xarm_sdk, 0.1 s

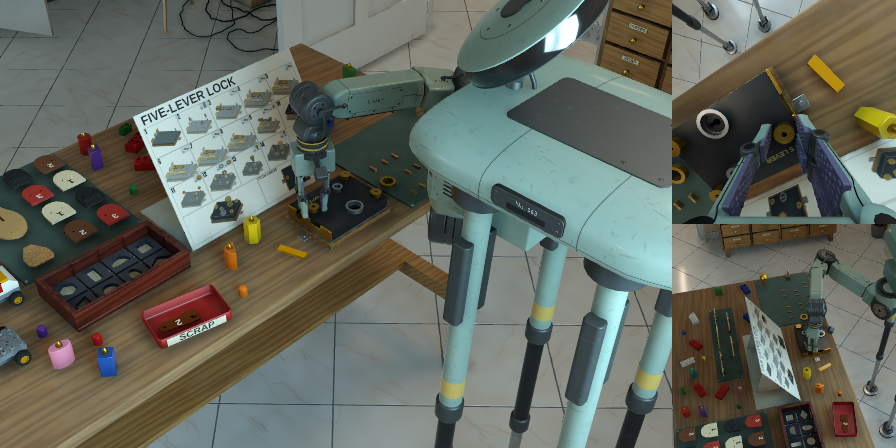R 572 48 865, 0 0 -100, 50 87 0, 31. Base. Camera -488 1015 1960, 56 -54 -63, -70 -71 0
arm.set_servo_cartesian([571.8, 48.5, 865.5, 179.9, 0.1, 150.0])
arm.set_gripper_position(218)
base.move(0.0, 0.0, 0.0)

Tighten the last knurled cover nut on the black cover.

arm.set_servo_cartesian([572.0, 48.6, 865.6, 179.8, 0.1, 179.2])
base.move(0.0, -0.1, 0.0)
